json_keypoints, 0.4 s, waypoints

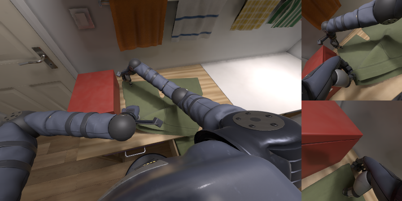R 690 -105 180, -2 5 -100, 96 29 0, 68, tips 15 5 125, 21 88 126, 4 88 125, -13 88 122, -27 89 109. L 330 -55 259, 0 0 -100, -93 37 0, 0, tips 18 -48 121, 16 -61 126, 4 -57 125, -12 -51 122, -27 -53 109. Base. Head -25 55. Camera 116 -31 724, 52 -24 -82, -42 -91 0
{"right": {"points": [691.6, -110.9, 299.7, 647.6, -118.3, 179.9, 731.8, -92.7, 179.7], "thumb": [15.2, 5.1, 124.7], "index": [20.9, 88.2, 125.5], "middle": [3.9, 88.0, 125.3], "ring": [-12.8, 88.4, 122.0], "little": [-26.9, 88.5, 109.4]}, "left": {"points": [330.2, -55.4, 379.0, 320.4, -51.5, 259.0, 338.9, -58.9, 258.9], "thumb": [17.6, -47.6, 121.2], "index": [16.1, -61.0, 125.8], "middle": [3.7, -56.6, 125.4], "ring": [-12.1, -51.2, 122.0], "little": [-27.3, -52.8, 109.2]}, "base": [0.0, 0.0, 0.000], "head": [-0.437, 0.960]}

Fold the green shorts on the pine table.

{"right": {"points": [691.0, -110.0, 294.6, 647.1, -117.4, 174.8, 731.3, -91.8, 174.6], "thumb": [15.5, 4.8, 124.7], "index": [20.9, 87.9, 125.7], "ring": [-12.7, 88.6, 122.0], "little": [-27.9, 90.6, 108.4]}, "left": {"points": [330.2, -55.2, 379.1, 320.4, -51.2, 259.2, 339.0, -58.6, 259.1], "thumb": [20.0, -72.3, 107.1], "index": [19.8, -38.7, 116.7], "middle": [4.8, -46.2, 120.3], "ring": [-12.1, -51.1, 122.0], "little": [-27.2, -53.2, 109.2]}, "base": [-0.1, 0.0, 0.000]}
